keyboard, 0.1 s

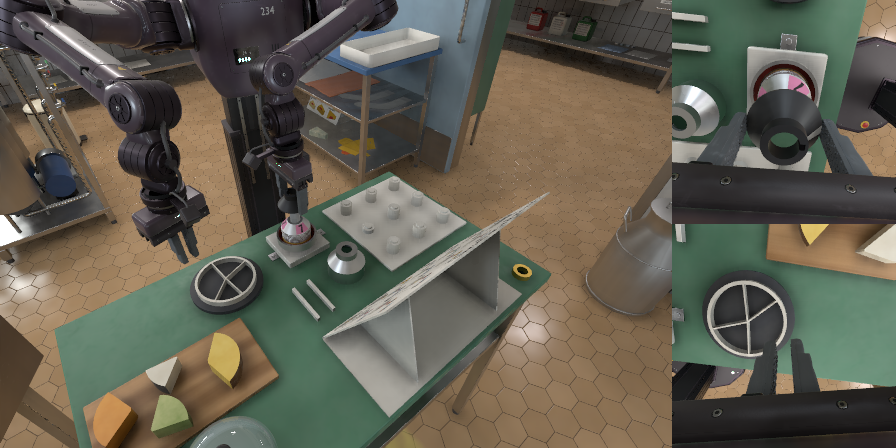R -283 498 476, 0 100 -1, -63 -1 -78, 13. L -101 519 665, 1 100 0, -62 0 79, 71. Base. Camera 1505, 0 67 75, 100 0 0

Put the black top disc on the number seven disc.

L> f5 x13
